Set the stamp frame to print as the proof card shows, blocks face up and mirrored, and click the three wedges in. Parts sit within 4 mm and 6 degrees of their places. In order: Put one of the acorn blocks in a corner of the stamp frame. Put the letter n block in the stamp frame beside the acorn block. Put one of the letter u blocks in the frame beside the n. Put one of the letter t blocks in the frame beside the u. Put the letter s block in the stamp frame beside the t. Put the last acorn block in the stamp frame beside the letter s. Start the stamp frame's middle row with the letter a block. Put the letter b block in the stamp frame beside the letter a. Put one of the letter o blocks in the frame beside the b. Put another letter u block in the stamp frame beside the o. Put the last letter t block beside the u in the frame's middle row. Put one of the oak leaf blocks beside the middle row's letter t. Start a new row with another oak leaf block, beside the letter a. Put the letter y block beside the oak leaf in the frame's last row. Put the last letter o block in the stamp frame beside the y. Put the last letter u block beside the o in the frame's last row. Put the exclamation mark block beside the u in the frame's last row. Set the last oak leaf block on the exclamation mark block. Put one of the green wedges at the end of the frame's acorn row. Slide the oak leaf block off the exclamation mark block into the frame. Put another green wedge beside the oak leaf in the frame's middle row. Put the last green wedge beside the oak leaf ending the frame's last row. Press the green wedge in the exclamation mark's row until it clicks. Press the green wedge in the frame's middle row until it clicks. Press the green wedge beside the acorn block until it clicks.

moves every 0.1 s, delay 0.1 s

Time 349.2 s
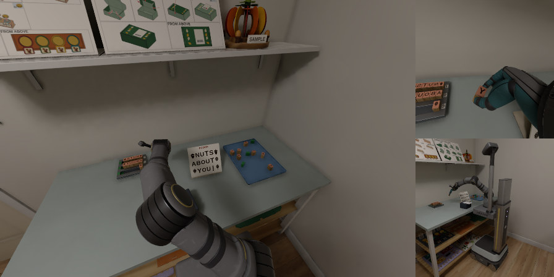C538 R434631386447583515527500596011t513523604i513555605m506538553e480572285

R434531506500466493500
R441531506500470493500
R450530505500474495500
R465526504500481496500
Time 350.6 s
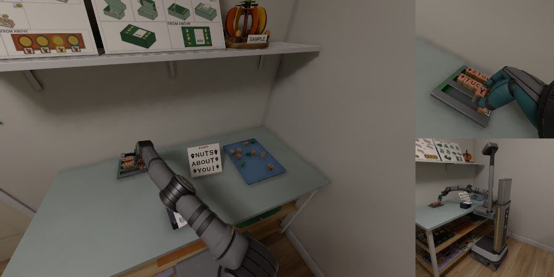C538 R397651387460591485465500594011t513523604i513555605m506538553e477602310

R502519499503502501500
R502520499
R501519500
R502515501t500509498
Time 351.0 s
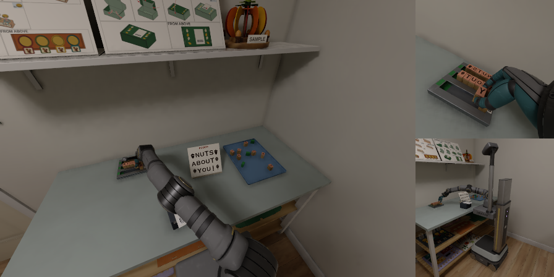C538 R397656387459591488466497594011t513523604i513555605m506538553e476601309

R502511501
R503508501
R503506500
R502503500
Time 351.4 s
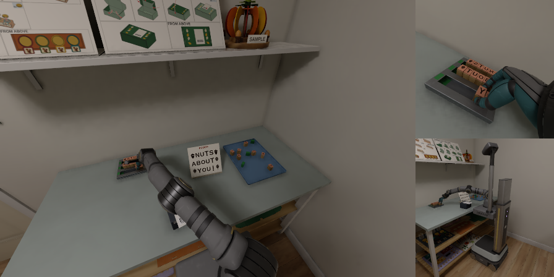C538 R397661388459591488467497594011t512523604i513555605m506538553e475603309

hold
hold
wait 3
R502499500
hold
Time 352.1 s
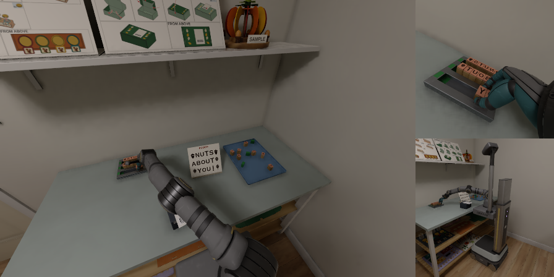C538 R398662387459591488467497594011t512523604i513555605m506538553e476603309

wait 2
Rt500507498i501493498
Rt500502500i500498500
Rt500499500i500501500
Rt500499500i500501500
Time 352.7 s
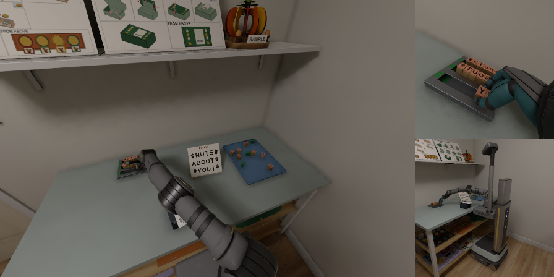C538 R398662387459591488467497594011t512523604i513556605m506538553e476602309

Rt500498500i500502500
Rt500498500i500502500
Rt500498500i500502500
Rm500499502
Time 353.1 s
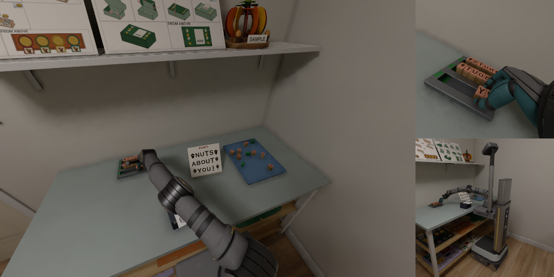C538 R398662387459591488467497594015t512521604i512558606m506538553e476602309

Rm500499503
hold
R501498501
R501488501
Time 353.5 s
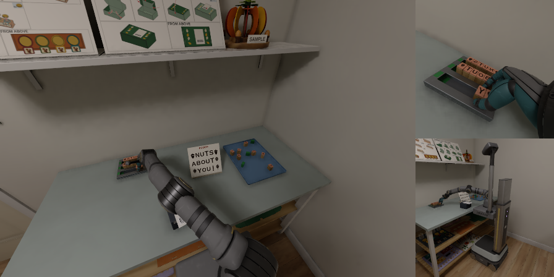C538 R398662387459591488467497594016t512520604i512559606m506537555e476602309

R502478501t500498500i500502500
R507472501501499500500m500500501e501483494
R515472503i500501500m500500504
R529469507502498499500m500500505
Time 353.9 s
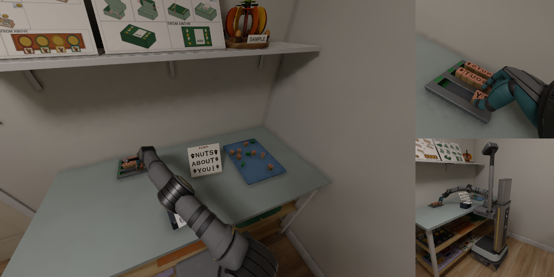C538 R398657388459591488466497594017t512519604i512560606m506537556e476599309

R543465510502497499500m500500505
R555463512503496498500
R562463513503496498500
R565464514503496497500
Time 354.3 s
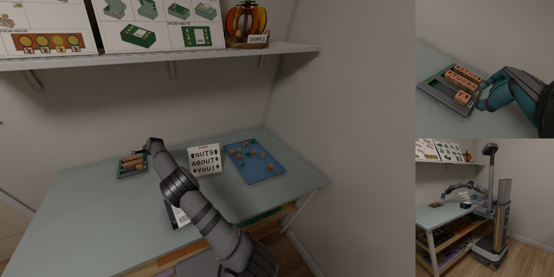C538 R411645391461591490464494593018t512518604i512561606m506537561e482586307

R567464515503496497500
R567465515504495497500m499500501e531472498
R567466514504495498500
R566466515504496498500
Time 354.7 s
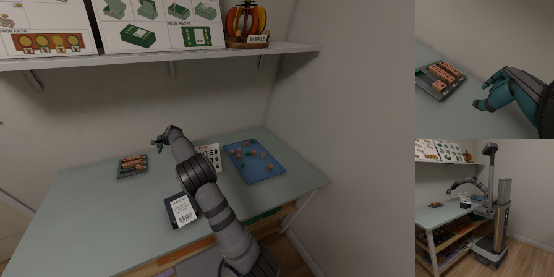C538 R434633396464593492459492591018t512518604i512561606m506537562e493574307

R567467515503496498500
R568469515503496498500
R569473515504496498500
R570481516504495498500
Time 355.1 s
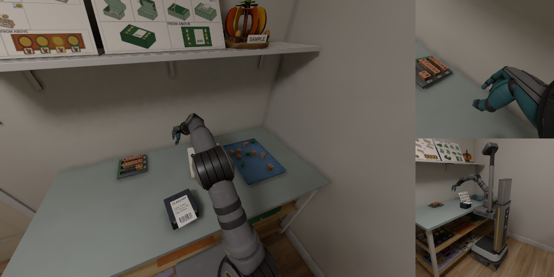C538 R457621401466594495454488588018t512518604i513561606m505537562e504567307

R572489517504495498500
R573495517504495498500
R574499516504496498500
R574500516504496498500e523511518
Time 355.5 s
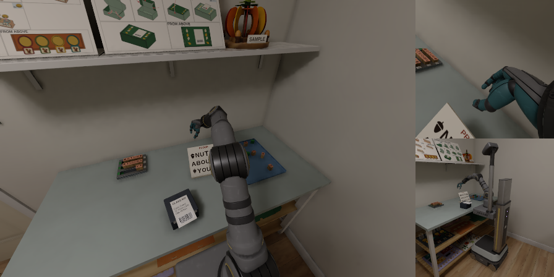C538 R478616407468595497449485585018t512518604i513561606m505537562e513567310

R574503516504496498500
R571510516505496498500
R568521516505496499500
R561536514504497499500
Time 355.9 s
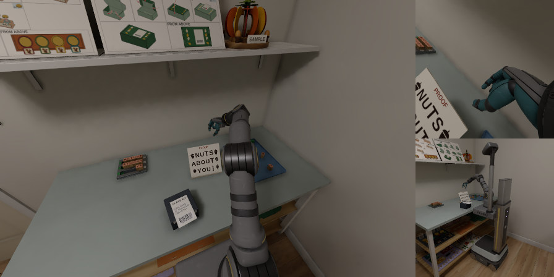C538 R504617413471596501445482581018t512518604i513561606m505537562e522571317

R553549512503497499500
R545558510503498499500
R540561509503498499500
R535559508502498500500
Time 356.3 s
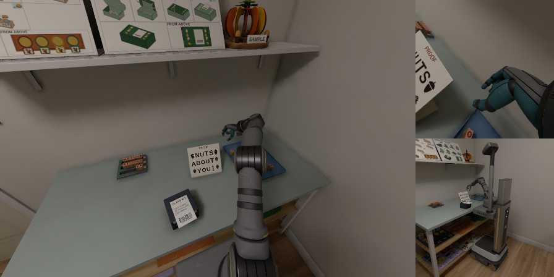C538 R526632418472596504441479578018t512518604i513561606m505537562e532581325

R529553507502498500500
R521541505
R514529503
R507515501
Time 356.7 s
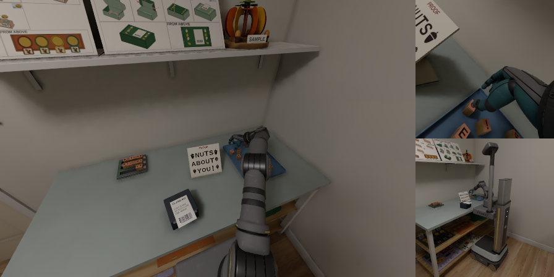C538 R537651421472596506439477576018t512518604i513561606m505537562e539594330

R503507500
hold
R500500500
hold
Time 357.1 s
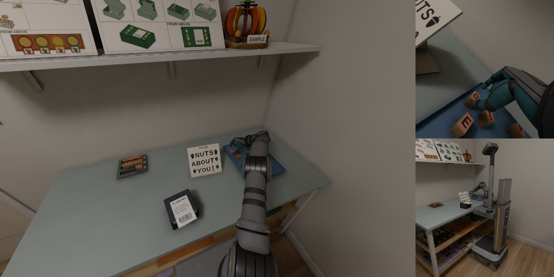C538 R539655421472596506439477576018t512518604i513561606m505537562e541597331

R499501500
R498508501500502499500
R496515502500504499500
R496518502500504499500
R497516502t501503500i500496500
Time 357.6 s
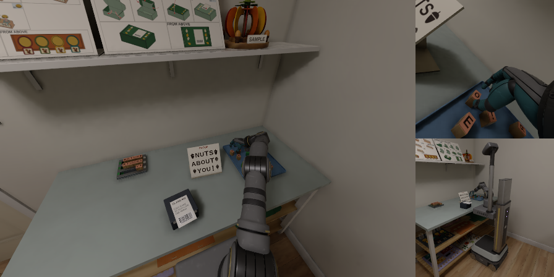C538 R539658421473596507440478577018t512518604i513561606m505537562e540597331

R499510501500501500500t500505500i500494500
Ri500494500
Rt500504500i500495500
Rt500501500i500497499
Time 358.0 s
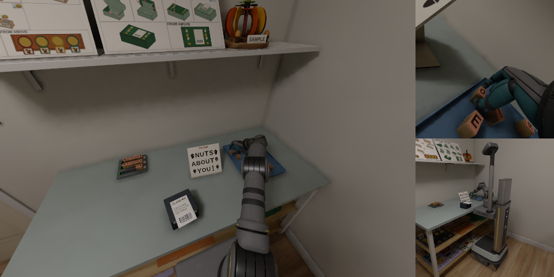C538 R538662422473596507442478578013t512521605i513557606m505537562e540599331

Rt501505499i501493498m500500499
Rt501509498i502489497m500500497
Rt501510497i501491497
R500498500t501511497i501490497m500500497
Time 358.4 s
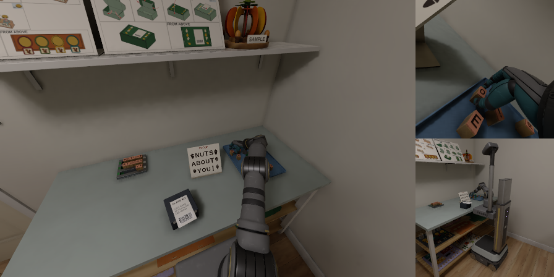C538 R538662422473596507442478578012t513522605i513555605m505537561e540599331

R500493500m500500497
R500485500i501491498e496494499
R500474500t501510498m500500497e495489497
R499466500e494485496
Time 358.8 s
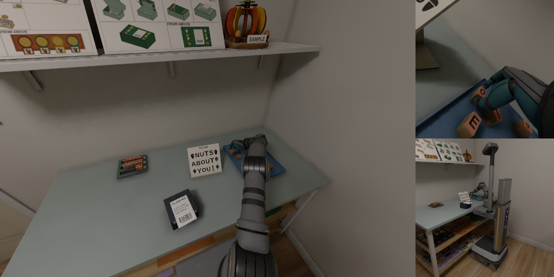C538 R538661422473596507442478578011t513522604i513554605m505537558e540598331

R496465499
R490467497m500500498
R481461495500501500500
R473452493
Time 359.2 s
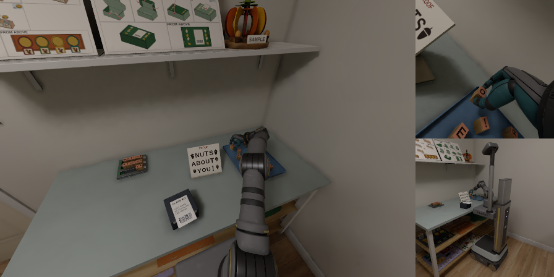C538 R537649421473596507442478578011t513522604i513554605m505537555e537592329

R464444491500502500500m500501498
R458442490500502500500
R451445488499503500500
R446452487499503500500
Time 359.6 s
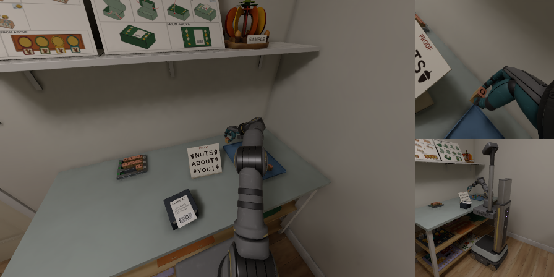C538 R528634419473596508443477579011t513522604i513554605m505537553e530579323

R439467485499503500500
R433481484500503500500
R429492483500503500500e470482474
R427497483499504499500
